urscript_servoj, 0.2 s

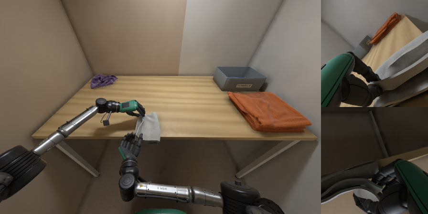R joints 35 6 -85 96 -45 -75 -44, 442 111 40, 95 -29 14, 31 71 -63, 25, tips 15 27 124, 21 67 125, 4 67 125, -13 67 122, -28 69 109. L joints 53 37 -51 64 126 -57 -94, 594 114 39, 23 -50 -83, -9 84 -53, 1, tips 15 -38 124, 22 -54 127, 8 -54 127, -13 -47 122, -27 -49 109. Torso joints 245. Base. Head 0 34. Camera 142 0 504, 75 0 -66, 0 -100 0
servoj([0.6088, 0.1070, -1.4773, 1.6713, -0.7850, -1.3046, -0.7759]) # right
rq_move(190) # right
set_thumb([0.015, 0.027, 0.124]) # right
set_index([0.021, 0.067, 0.125]) # right
set_middle([0.004, 0.067, 0.125]) # right
set_ring([-0.013, 0.067, 0.122]) # right
set_little([-0.028, 0.069, 0.109]) # right
servoj([0.9289, 0.6383, -0.8880, 1.1189, 2.2023, -0.9952, -1.6471]) # left
rq_move(251) # left
set_thumb([0.015, -0.038, 0.124]) # left
set_index([0.022, -0.054, 0.127]) # left
set_middle([0.008, -0.054, 0.127]) # left
set_ring([-0.013, -0.047, 0.122]) # left
set_little([-0.027, -0.049, 0.109]) # left
set_torso([0.245])
set_base([0.000, 0.000, 0.0000])
set_head([0.0012, 0.6021])

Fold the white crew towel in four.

servoj([0.5950, 0.1026, -1.4898, 1.6815, -0.8001, -1.3234, -0.7769]) # right
rq_move(189) # right
set_thumb([0.015, 0.027, 0.125]) # right
set_index([0.021, 0.066, 0.125]) # right
set_ring([-0.013, 0.066, 0.122]) # right
set_little([-0.028, 0.069, 0.110]) # right
servoj([0.9285, 0.6374, -0.8875, 1.1176, 2.2031, -0.9956, -1.6487]) # left
rq_move(255) # left
set_thumb([0.022, -0.081, 0.098]) # left
set_index([0.018, -0.026, 0.113]) # left
set_middle([0.005, -0.039, 0.118]) # left
set_base([0.000, 0.000, -0.0001])
